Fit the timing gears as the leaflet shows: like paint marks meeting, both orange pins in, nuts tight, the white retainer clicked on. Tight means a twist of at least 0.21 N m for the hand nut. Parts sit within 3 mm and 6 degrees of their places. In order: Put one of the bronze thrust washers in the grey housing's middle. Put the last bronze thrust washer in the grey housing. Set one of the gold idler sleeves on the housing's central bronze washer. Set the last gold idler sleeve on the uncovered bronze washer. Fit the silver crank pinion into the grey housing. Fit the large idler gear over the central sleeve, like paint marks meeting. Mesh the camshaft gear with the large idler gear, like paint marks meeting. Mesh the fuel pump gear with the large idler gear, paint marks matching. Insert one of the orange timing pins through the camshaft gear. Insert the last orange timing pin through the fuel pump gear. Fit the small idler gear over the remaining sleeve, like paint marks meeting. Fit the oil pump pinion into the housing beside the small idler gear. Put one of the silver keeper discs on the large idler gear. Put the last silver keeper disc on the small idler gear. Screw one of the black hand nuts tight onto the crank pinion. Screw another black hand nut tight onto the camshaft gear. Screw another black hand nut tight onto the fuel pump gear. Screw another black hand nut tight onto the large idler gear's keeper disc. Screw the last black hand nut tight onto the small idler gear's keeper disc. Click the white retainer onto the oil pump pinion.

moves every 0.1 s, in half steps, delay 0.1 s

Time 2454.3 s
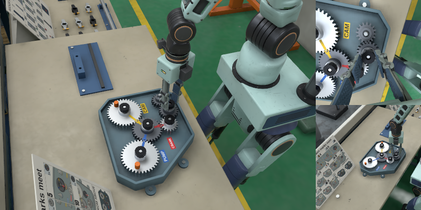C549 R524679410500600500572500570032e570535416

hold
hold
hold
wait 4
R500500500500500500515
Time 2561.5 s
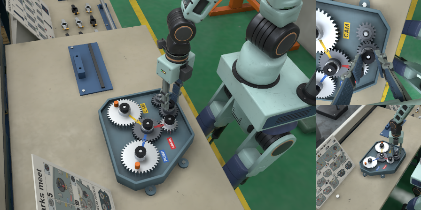C549 R524679410500600500572500570032e570535416

hold
hold
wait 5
R500500500500500500515
R500500500500500500509
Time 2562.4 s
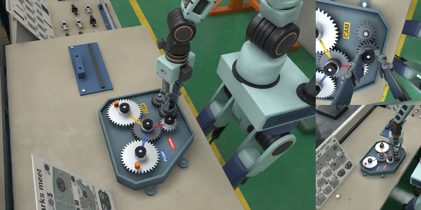C549 R524679410500600500572500570031e570535416

hold
hold
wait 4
R500500500500500500478
hold
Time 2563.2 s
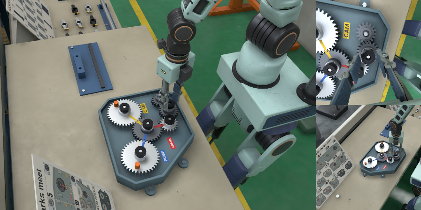C549 R524679410500600500572500570041e570535416

hold
hold
hold
hold
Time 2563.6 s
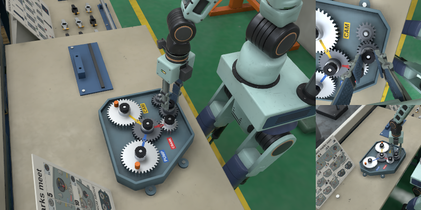C549 R524679410500600500572500570032e570535416

hold
hold
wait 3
R500500500500500500514
R500500500500500500509
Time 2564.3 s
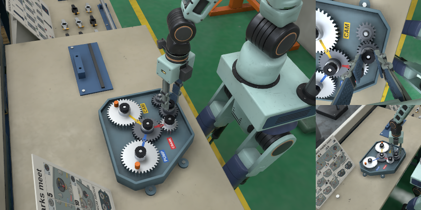C549 R524679410500600500572500570031e570535416

hold
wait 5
R500500500500500500478
hold
hold
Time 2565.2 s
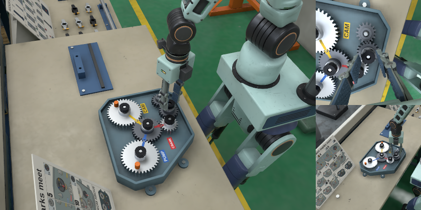C549 R524679410500600500572500570040e570535416

hold
hold
hold
hold
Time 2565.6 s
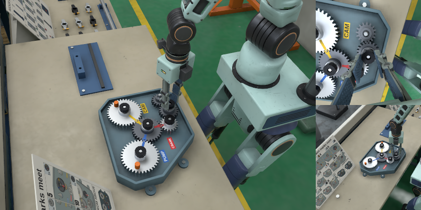C549 R524679410500600500572500570031e570535416

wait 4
R500500500500500500514
R500500500500500500509
hold
hold
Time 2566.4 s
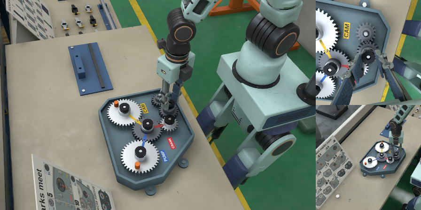C549 R524679410500600500572500570038e570535416

hold
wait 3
R500500500500500500478
hold
hold
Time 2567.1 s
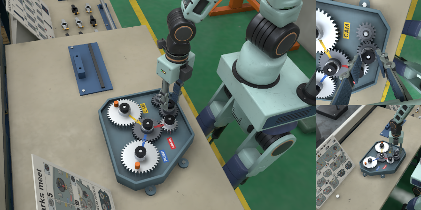C549 R524679410500600500572500570034e570535416

hold
hold
hold
hold
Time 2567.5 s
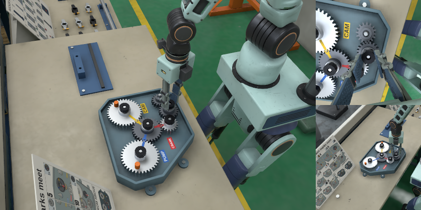C549 R524679410500600500572500570031e570535416

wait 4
R500500500500500500514
R500500500500500500509
hold
hold
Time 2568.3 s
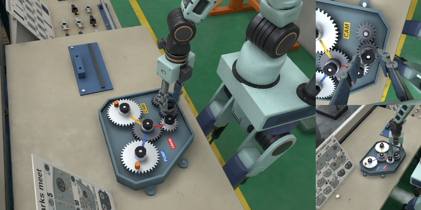C549 R524679410500600500572500570045e570535416

hold
hold
R500500500500500500506
hold
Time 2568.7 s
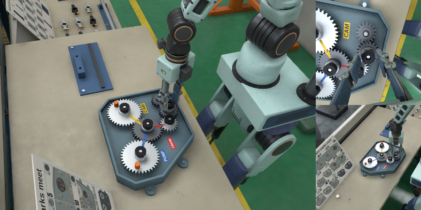C549 R524679410500600500572500570040e570535416

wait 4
R500500500500500500477
hold
hold
hold
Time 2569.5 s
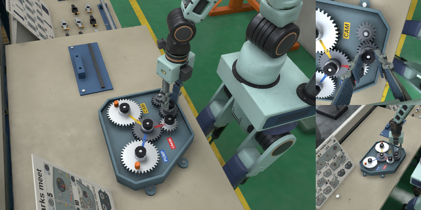C549 R524679410500600500572500570032e570535416

hold
hold
hold
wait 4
R500500500500500500514
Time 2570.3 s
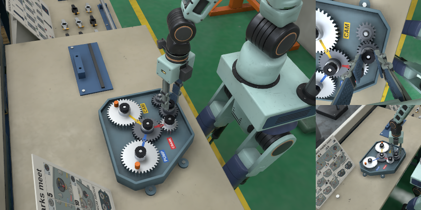C549 R524679410500600500572500570031e570535416

R500500500500500500509
hold
hold
hold
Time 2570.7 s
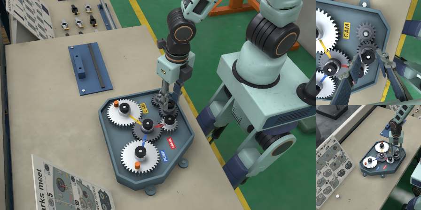C549 R524679410500600500572500570041e570535416

hold
hold
hold
R500500500500500500478
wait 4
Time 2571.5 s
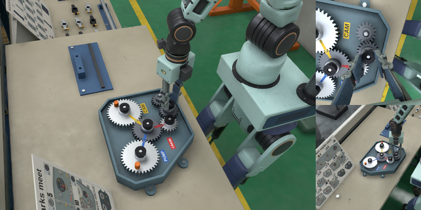C549 R524679410500600500572500570032e570535416

hold
hold
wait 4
R500500500500500500515
R500500500500500500509
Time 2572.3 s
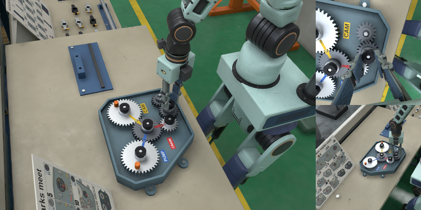C549 R524679410500600500572500570031e570535416

hold
hold
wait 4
R500500500500500500478
hold
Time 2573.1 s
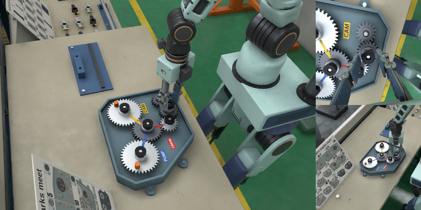C549 R524679410500600500572500570041e570535416

hold
hold
hold
hold
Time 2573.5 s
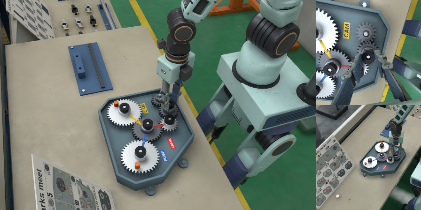C549 R524679410500600500572500570032e570535416

hold
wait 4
R500500500500500500515
R500500500500500500509
hold
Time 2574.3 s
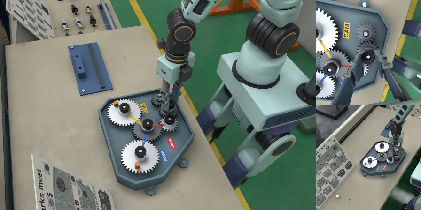C549 R524679410500600500572500570035e570535416

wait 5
R500500500500500500478
hold
hold
hold
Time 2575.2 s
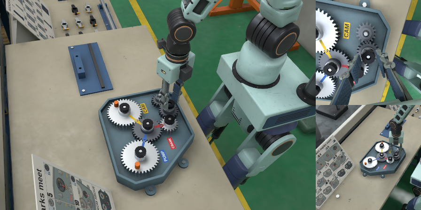C549 R524679410500600500572500570034e570535416

hold
hold
hold
hold
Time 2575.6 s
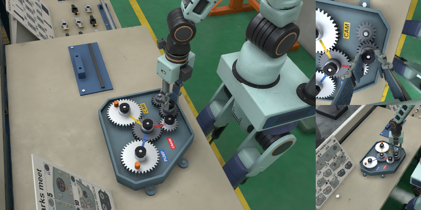C549 R524679410500600500572500570031e570535416

hold
hold
hold
R500500500500500500515
R500500500500500500509
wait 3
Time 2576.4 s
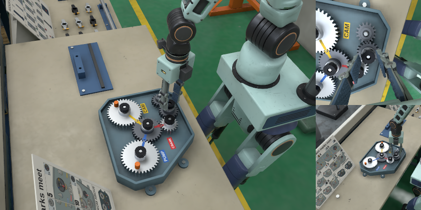C549 R524679410500600500572500570041e570535416

hold
hold
hold
R500500500500500500478
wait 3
